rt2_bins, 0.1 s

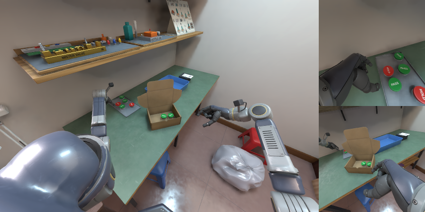R 563 55 191, -44 55 -70, 78 63 0, 41, tips 15 8 124, 15 85 126, 7 43 75, -10 40 66, -21 39 60. L 469 726 86, 43 -1 -90, -2 -100 0, 41, tips 15 -9 124, 15 -85 126, 7 -43 74, -10 -40 66, -21 -40 59. Base. Head 31 40. Camera 102 46 627, 65 40 -65, 52 -85 0

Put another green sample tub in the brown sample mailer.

0 128 128 128 128 128 128 146 128 128 128 128 128 128 128 128 128 128 128 128 128 128 128 128 128 128 128 128 128 147 128 128 128 128 128 128 128 128 128 128 128 128 128 128 128 141 130 127 128 128
